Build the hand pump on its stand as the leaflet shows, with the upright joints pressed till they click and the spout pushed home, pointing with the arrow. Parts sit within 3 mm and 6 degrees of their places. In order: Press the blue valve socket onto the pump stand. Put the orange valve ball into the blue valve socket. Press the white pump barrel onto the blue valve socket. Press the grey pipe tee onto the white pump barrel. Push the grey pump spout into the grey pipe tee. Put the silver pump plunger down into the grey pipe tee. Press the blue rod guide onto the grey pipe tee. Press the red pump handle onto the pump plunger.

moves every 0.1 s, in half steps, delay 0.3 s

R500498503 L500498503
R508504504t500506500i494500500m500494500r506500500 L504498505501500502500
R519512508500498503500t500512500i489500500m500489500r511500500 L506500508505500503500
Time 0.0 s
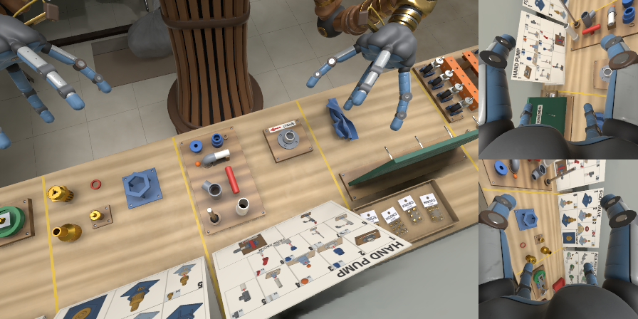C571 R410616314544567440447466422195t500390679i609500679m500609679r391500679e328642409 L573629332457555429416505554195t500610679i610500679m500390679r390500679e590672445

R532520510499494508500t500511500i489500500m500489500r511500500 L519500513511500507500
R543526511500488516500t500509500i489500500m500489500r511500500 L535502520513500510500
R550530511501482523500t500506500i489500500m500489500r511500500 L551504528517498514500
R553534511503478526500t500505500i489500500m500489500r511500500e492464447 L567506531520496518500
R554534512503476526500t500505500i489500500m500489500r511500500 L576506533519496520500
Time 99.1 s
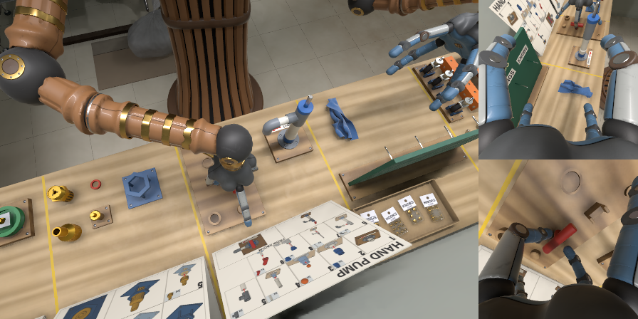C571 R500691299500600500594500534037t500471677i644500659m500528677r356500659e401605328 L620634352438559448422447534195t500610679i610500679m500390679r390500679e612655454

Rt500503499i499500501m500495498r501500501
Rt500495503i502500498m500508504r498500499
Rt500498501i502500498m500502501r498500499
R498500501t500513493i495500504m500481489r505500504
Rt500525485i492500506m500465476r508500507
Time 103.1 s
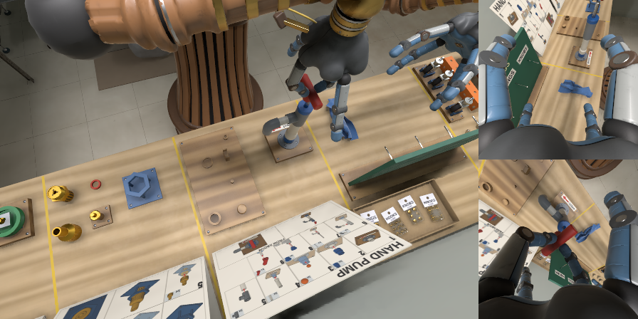C571 R546621335500600500594501534013t500483675i615500677m500515674r376500674e444568326 L621634353438559448422447534195t500610679i610500679m500390679r390500679e612655454

hold
hold
R497498503500502497500
R497500503499502496500
R495502504497502497500
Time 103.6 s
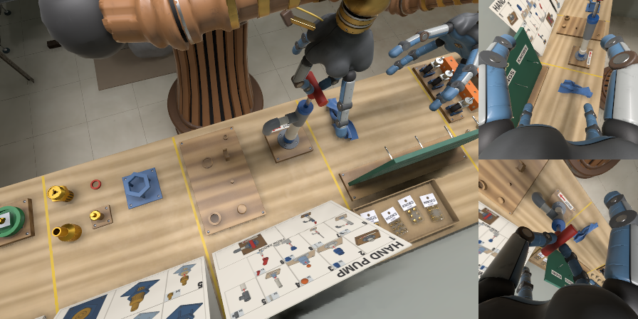C571 R549623337500600500594500534013t500483675i615500677m500515674r376500674e446569327 L620634352438559448422447534195t500610679i610500679m500390679r390500679e612656454

R497504503
R498506504499500498500
R498508504
R497508503
R497508500
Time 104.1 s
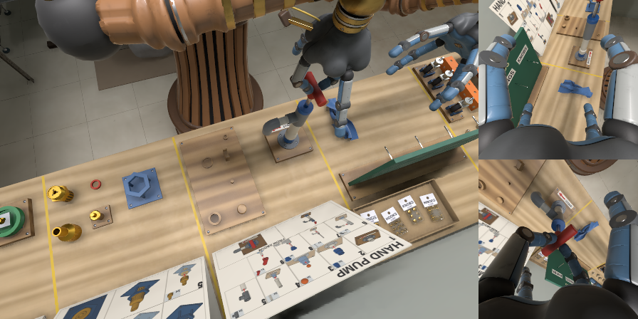C571 R548623337502600499595499532013t500483675i615500677m500515674r376500674e445570327 L620634353438559448422447534195t500610679i610500679m500390679r390500679e612656454

R498508501
R497508503
R497508503
R497508503
R497508503t500521486m500469476
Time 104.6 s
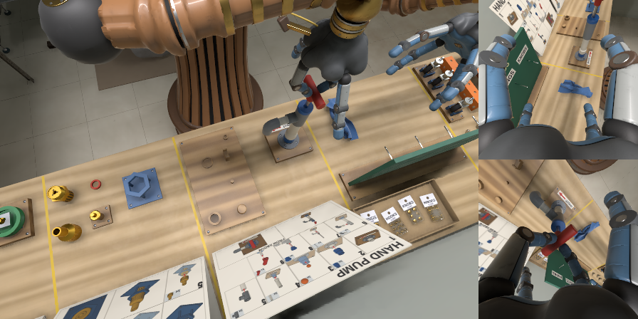C571 R549626337502600499595498533013t500483675i615500677m500515674r376500674e444572326 L620634352438559448422447534195t500610679i610500679m500390679r390500679e612656454

R498508501
R498508501
R497512503
R497516503
R498520501
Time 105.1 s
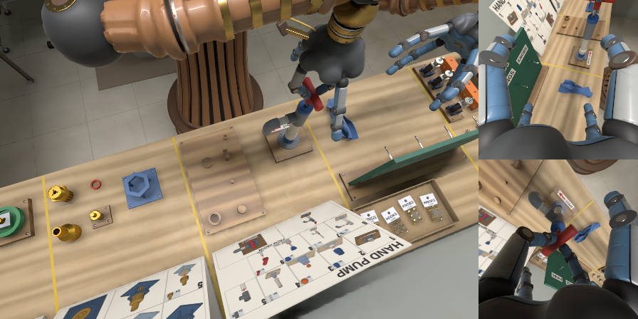C571 R549629337502600498595498533013t500483675i615500677m500515674r376500674e444573326 L620634353438559448422447534195t500610679i610500679m500390679r390500679e612656454

R498522501
R498526501m500470478
R497530503
R498498501500500500500
R497498500
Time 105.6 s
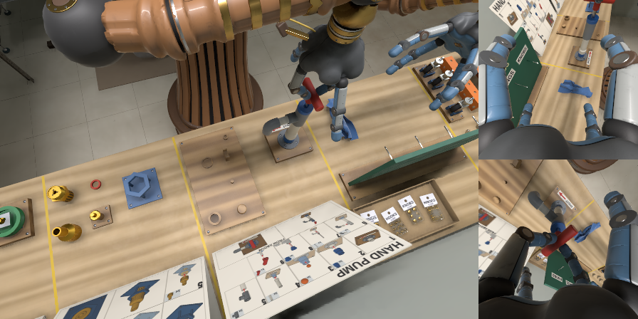C571 R549629337502600498595498533012t500483674i615500677m500515673r376500674e444574326 L620634353438559448422447534195t500610679i610500679m500390679r390500679e612655454

hold
hold
hold
hold
R498498501
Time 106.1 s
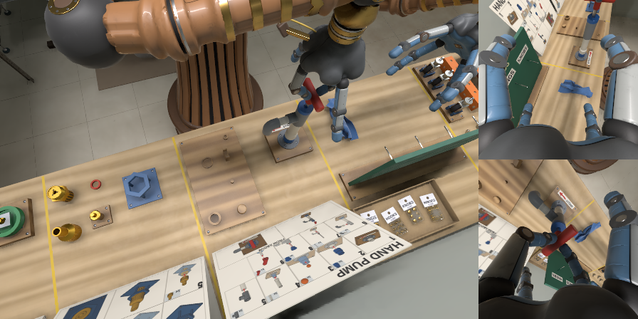C571 R549629337502600498595499533013t500483675i615500677m500515674r376500674e445574326 L621634352438559448422447534195t500610679i610500679m500390679r390500679e612656454

hold
hold
hold
Rt500519488m499472480
R497500503t500509495m500486492r498500499
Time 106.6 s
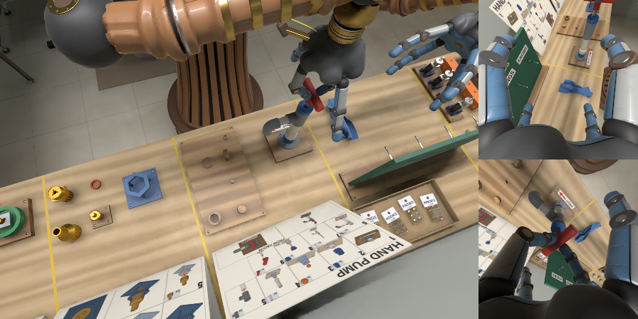C571 R549629337502600498595499533013t500483675i615500677m500515674r376500674e445574326 L620634353438559448422447534195t500610679i610500679m500390679r390500679e612656454

R495502504t500499500m500500501r499500500
Rm500501500
Rt500499500m500502500
Rt500499499m500502499r501500501
Rt500495500i504500498m500505500r499500499
Rt500485503i516500491m500516503r488500492
Rt500477503i523500486m500524504
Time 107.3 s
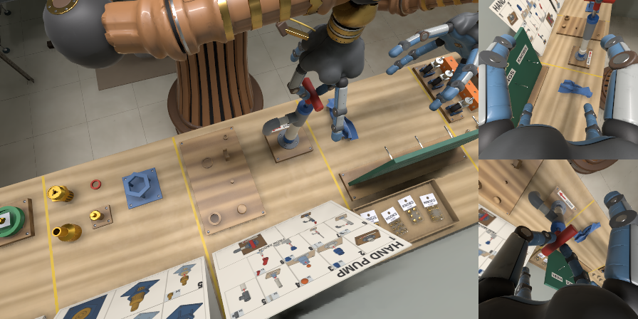C571 R549629337502600498595498533017t500481675i615500677m500517674r376500674e444574326 L620634353438559448422447534195t500610679i610500679m500390679r390500679e612656454

Rt500477503i520500488m500525504r488500491
Rt500484501i516500489m500519502r492500494
Rt500492501i509500493
Ri505500495r493500495
Ri502500498r495500496
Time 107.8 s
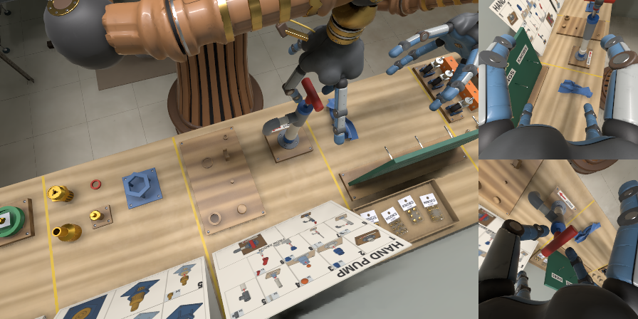C571 R549629337502600498595498533061t500459678i636500666m500539678r364500666e444574326 L620634352438559448422447534195t500610679i610500679m500390679r390500679e612656454

Ri505500496r494500495
Ri503500497r495500495
Ri503500497r497500497
R498488501r497500497
R498474501r497500497
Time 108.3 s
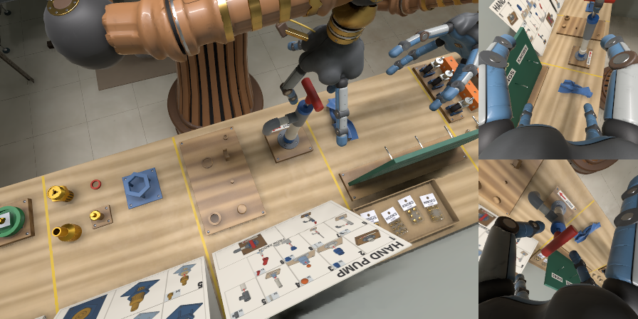C571 R549629337502600498595498533079t500451679i643500661m500550679r357500660e444574326 L620634353438559448422447534195t500610679i610500679m500390679r390500679e612656454

R495462504499500498500
R492456506495500494500r495500496
R485458513488500489500r497500497
R475464520482500484500r496500496e462478492
R463472528478500479500r499500499e444482489
